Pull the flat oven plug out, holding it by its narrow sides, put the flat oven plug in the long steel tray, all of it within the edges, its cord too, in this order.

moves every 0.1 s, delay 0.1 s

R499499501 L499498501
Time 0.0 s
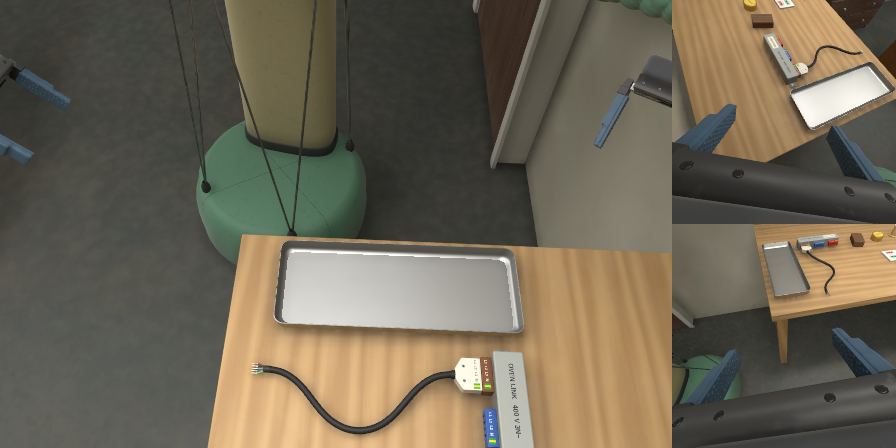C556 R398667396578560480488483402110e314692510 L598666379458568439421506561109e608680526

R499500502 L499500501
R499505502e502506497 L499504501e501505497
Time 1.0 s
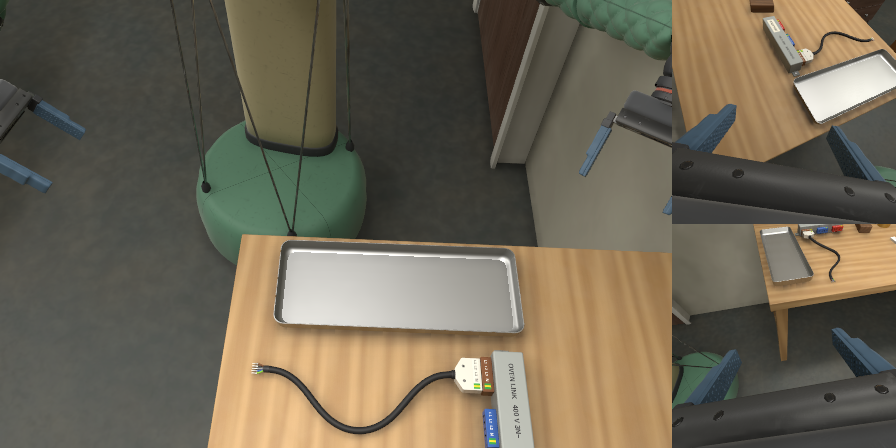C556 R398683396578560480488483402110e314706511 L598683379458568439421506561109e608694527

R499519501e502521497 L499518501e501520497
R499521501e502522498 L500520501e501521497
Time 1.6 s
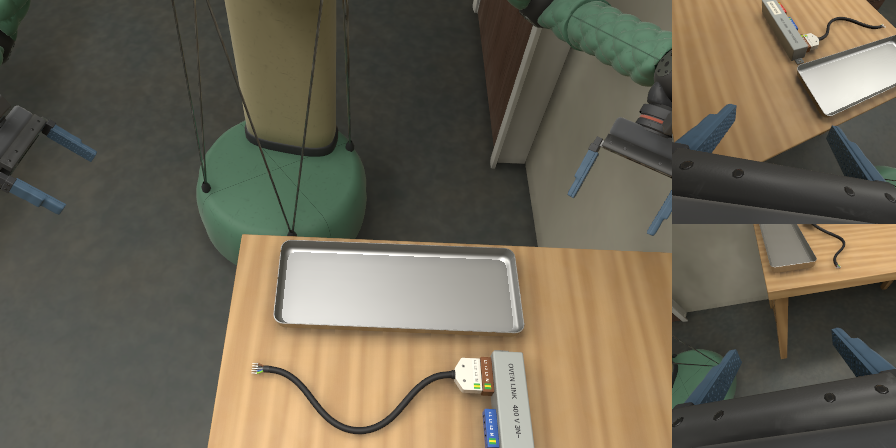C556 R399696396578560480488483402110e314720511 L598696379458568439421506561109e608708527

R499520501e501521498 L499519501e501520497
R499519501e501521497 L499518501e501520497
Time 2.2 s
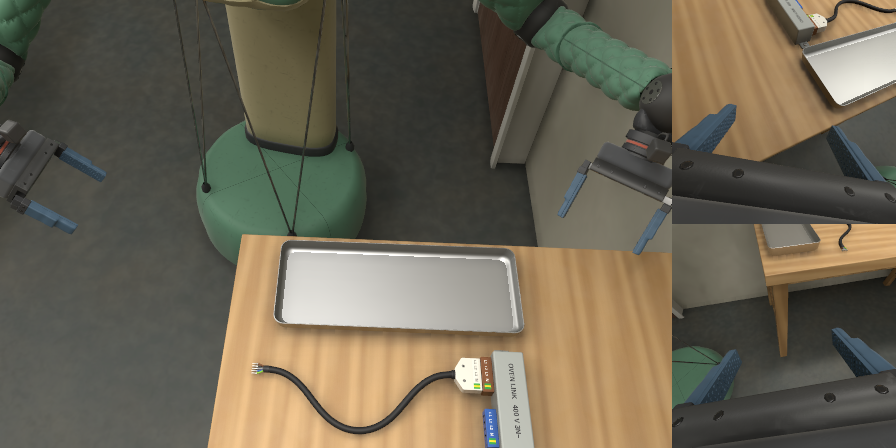C556 R398710396578560480488483402110e314733511 L598709379458568439421506561109e608721527

hold
R499500501
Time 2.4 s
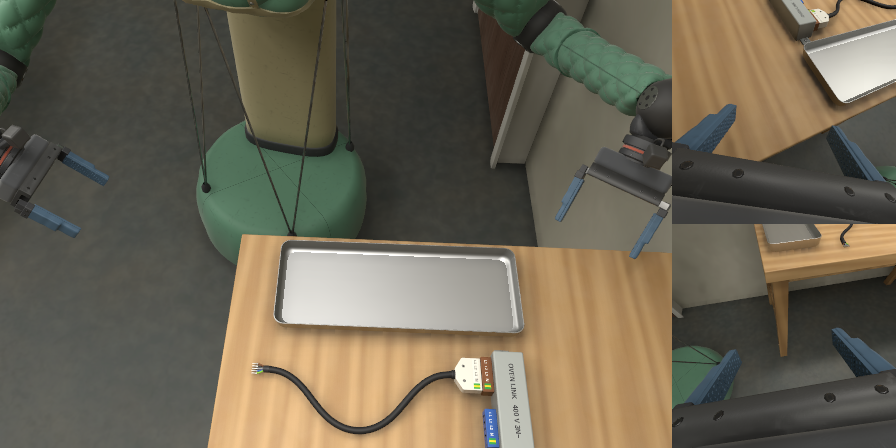C556 R399711396578560480488483402110e314737510 L598711379458568439421506561109e608725526

hold
hold
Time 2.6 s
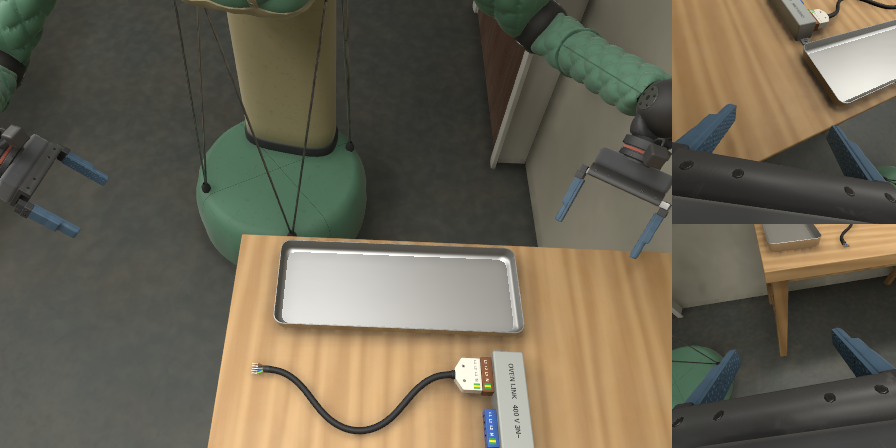C556 R398711396578560480488483402110e314737510 L598711379458568439421506561109e609725526

hold
R507498497
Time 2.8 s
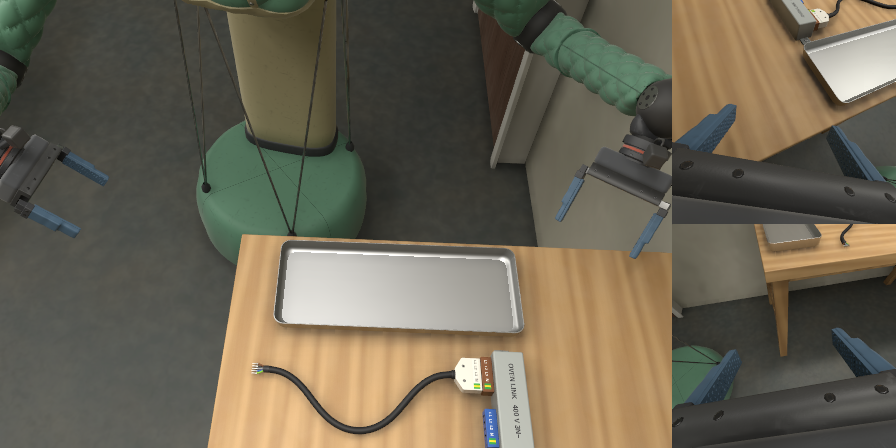C556 R398712396578560480488483402110e314737510 L598711379458568439421506561109e609725526

R517497493500500501496
R530496488501500501500
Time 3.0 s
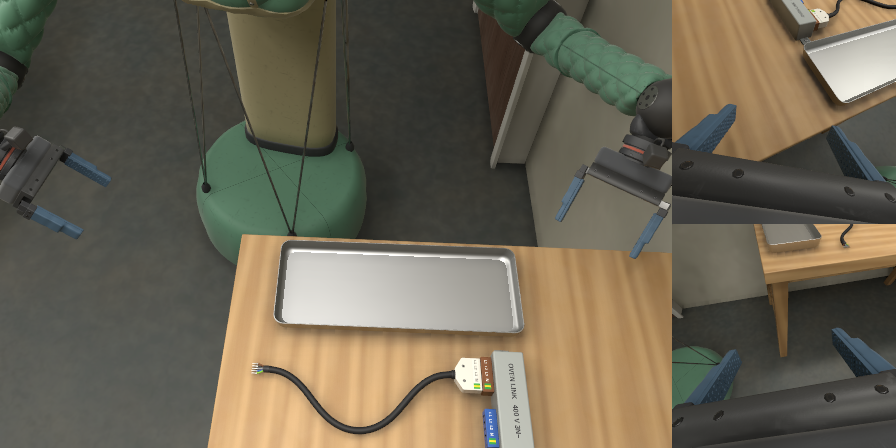C556 R401711395578560480488483402110e315737509 L598711379458568439421506561109e609725526

R540495483502500501496e526503463
R546494480502499502500e531503458
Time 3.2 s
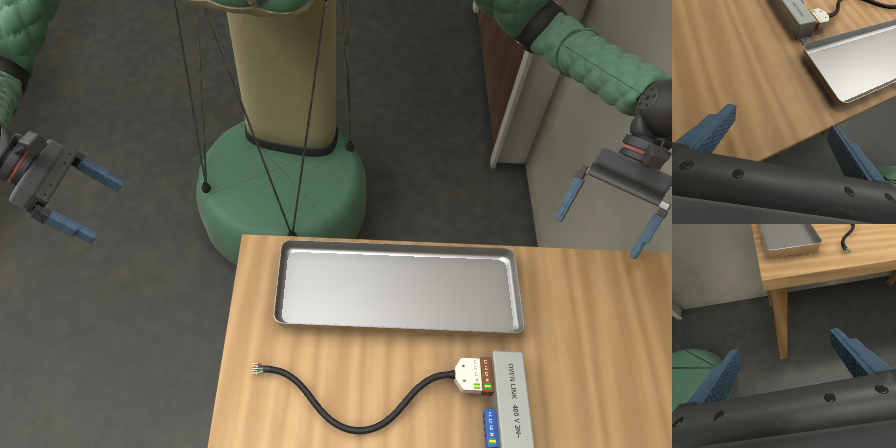C556 R408711392577561481488484402102e318738504 L598711379458568439421506561109e609725526

R549493479501499502497e533500457
R549493479501500502500e534498458 L499498502
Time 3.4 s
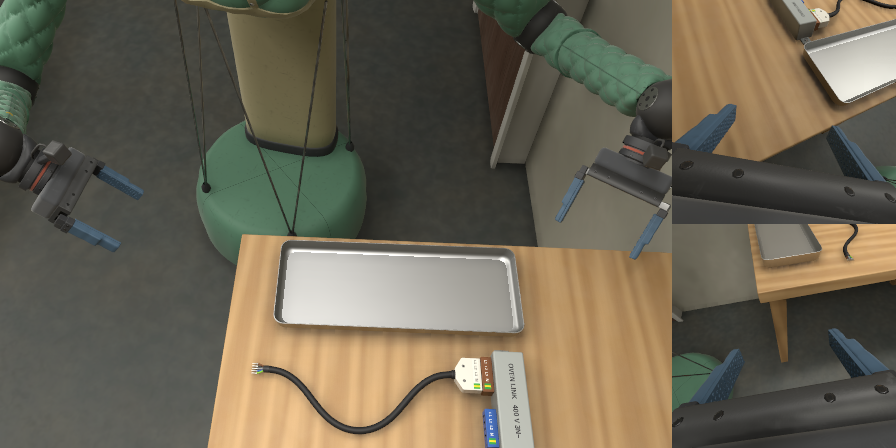C556 R418710387576562483489486402099e324738495 L598711378458568440421506561109e609725526

R548494480501500502497e535497459
R548494480501500502500e536495460
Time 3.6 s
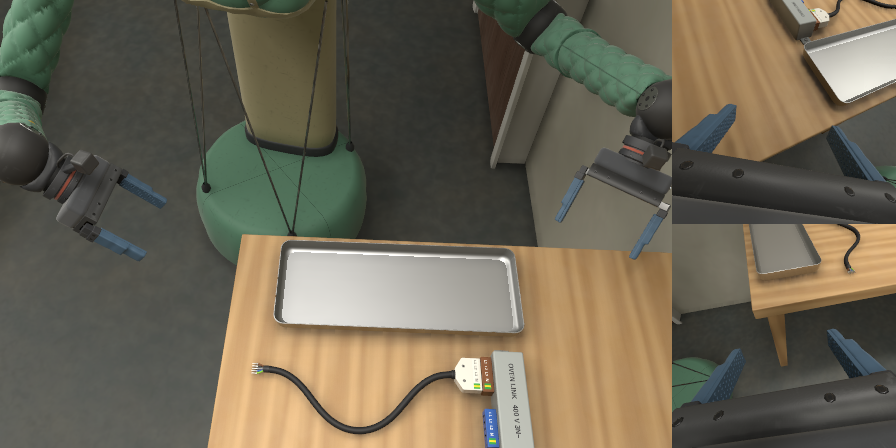C556 R429709382575564483489487401096e331738487 L598711379458568440421506561109e609725526

R547493480502500502497e536493462
R548493479502500502500e537491463
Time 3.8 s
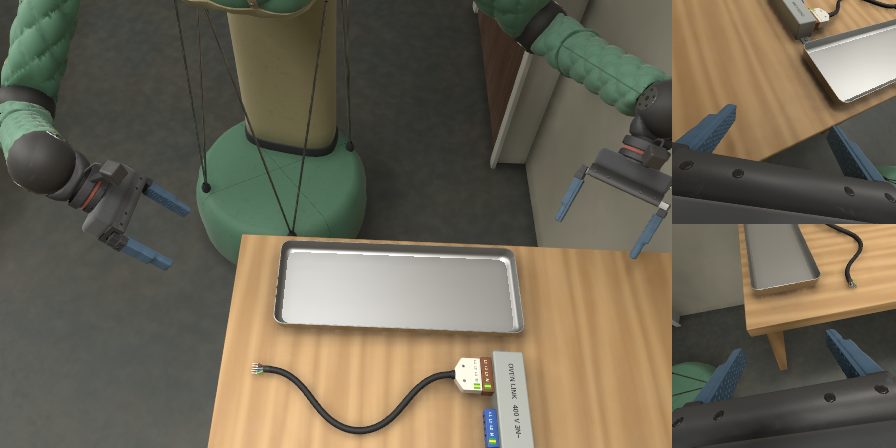C556 R439708377574565484490488401093e338737478 L598711379458568440421506561109e608725526

R549494479501500502497e538490464
R548494479501500502500e539489465
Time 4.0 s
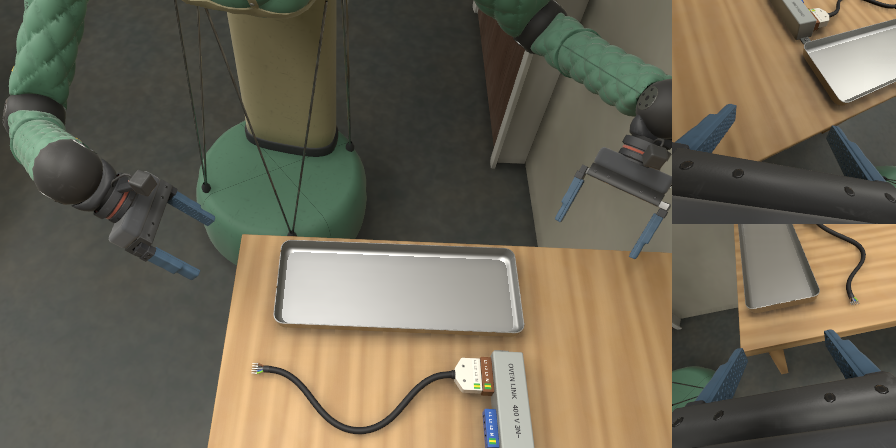C556 R450707372573567486490489401090e345735470 L598711379458568440421506561109e608725526

R547493480501500502497e539488467
R548493480501500502500e540485468
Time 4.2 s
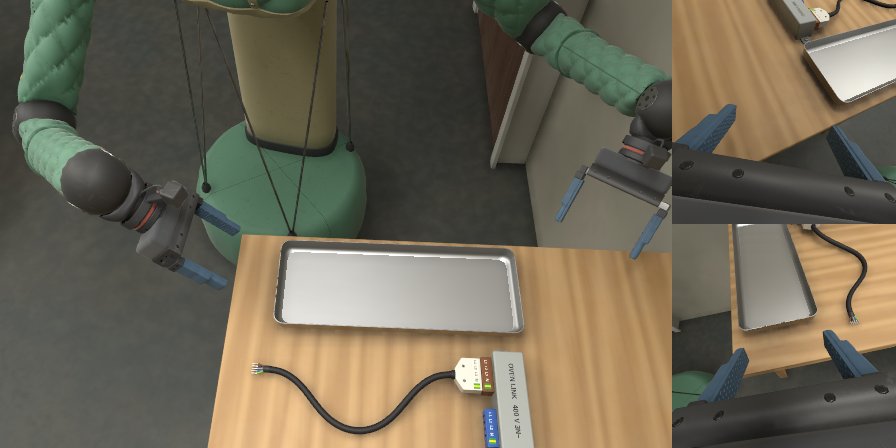C556 R460706367572568487491491401087e353733463 L598711379458568440421506561109e608725526

R549493479501500502497e541483469
R548493479502500502500e542482470
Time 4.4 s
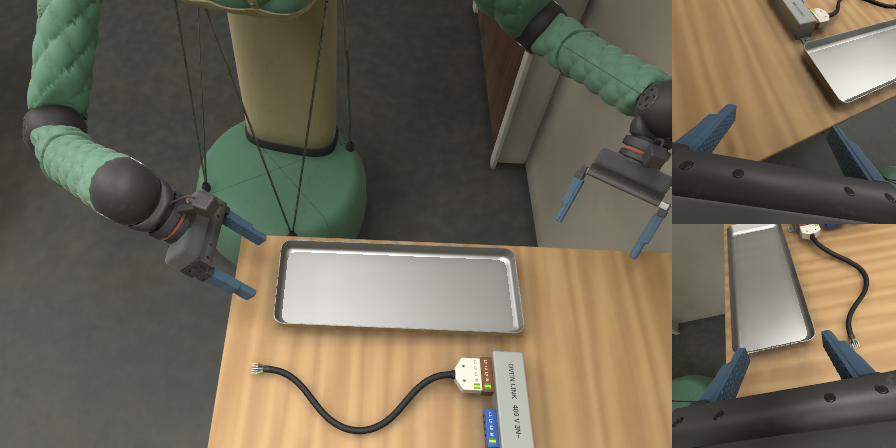C556 R471705362571569488491492401084e361730456 L598711379458568440421506561109e608725526

R548494479501500502497e543481472
R549494479501500501500e543479474
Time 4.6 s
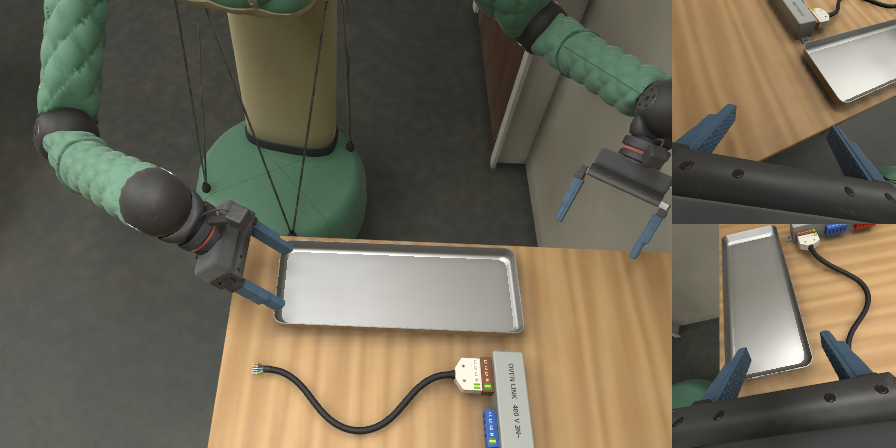C556 R481704357570571489492493401081e369726449 L598711379458568440421506561109e608725526

R549495479501500501497e544477475
R548497479501500502500e545476477
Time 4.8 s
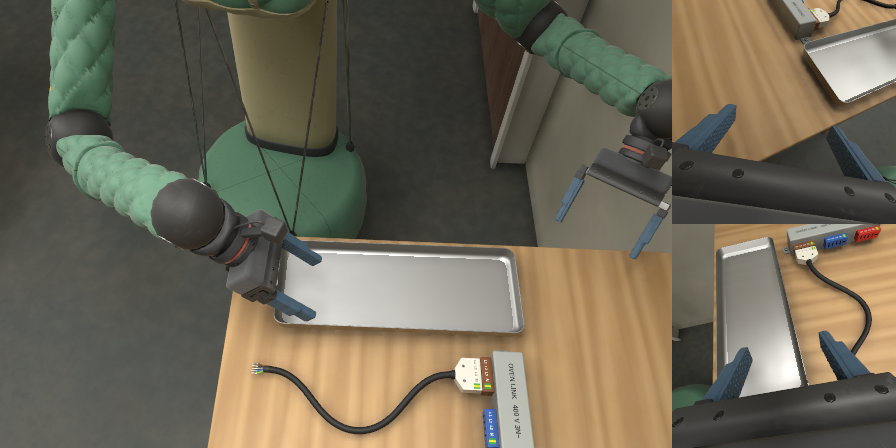C556 R492703352569571490492494400078e378722444 L598711379458568440421506561109e608725527

R547498479501500502496e545475479
R548500480501500502500e546474481
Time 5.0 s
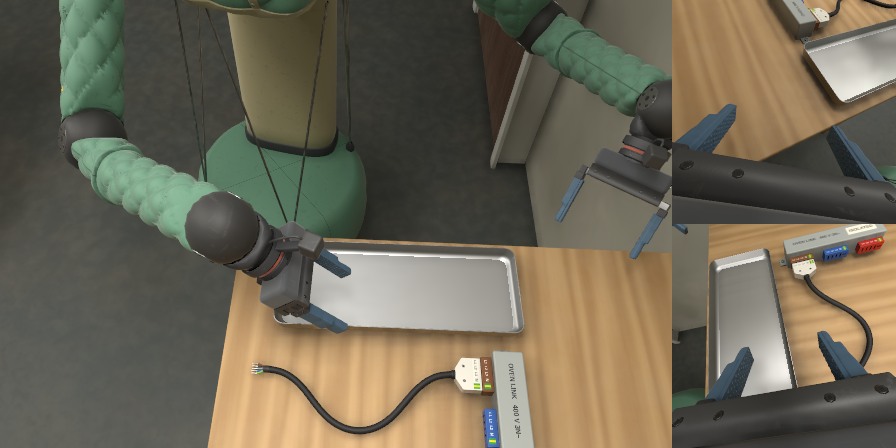C556 R503703347568573492493495400074e387717439 L598711379458568440421506561109e608725527

R549501479501500502497e548471482
R548502479501500502500e542464479
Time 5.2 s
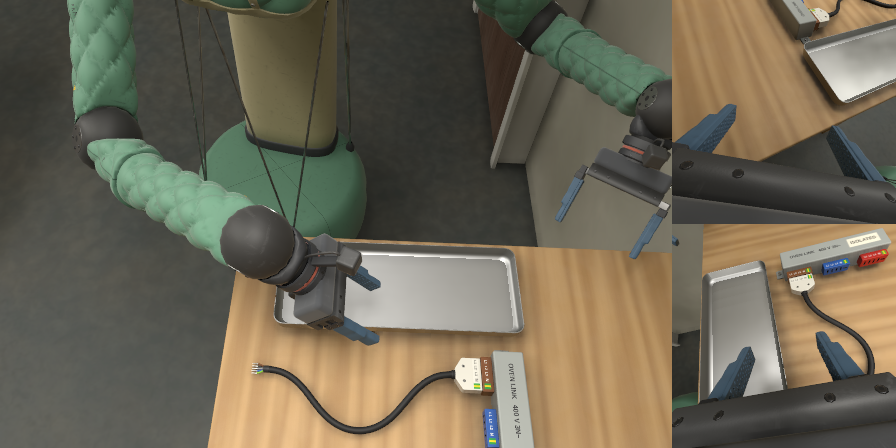C556 R513703342567574493493497400071e396712435 L598711379458568439421506561109e608725527

R547503479501500502500e536456477
R545505480501500502500e533449476
